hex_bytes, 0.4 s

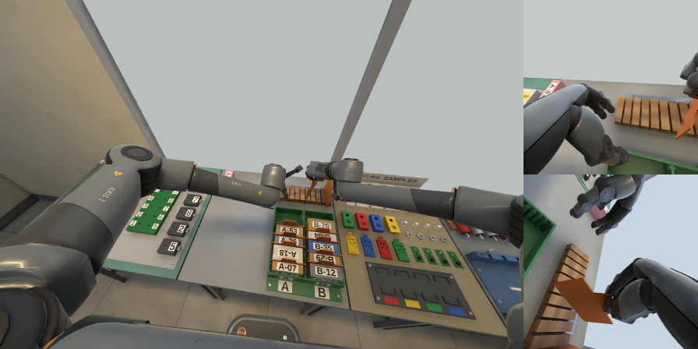R 235 568 514, 27 86 42, -84 0 54, 0, tips 16 41 123, 24 55 124, 6 54 124, -13 40 59. L 83 591 465, 39 92 -1, 42 -19 -89, 63, tips 16 -7 124, 27 -86 125, 6 -86 125, -13 -40 66. Base. Camera 743, 0 73 69, 100 0 0

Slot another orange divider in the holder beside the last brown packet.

98E7FD60EA997AAC78FFF8008008008008008008008008007FF80B7F256539F66BA708603BA571800800800800800800800800800800800800800800800
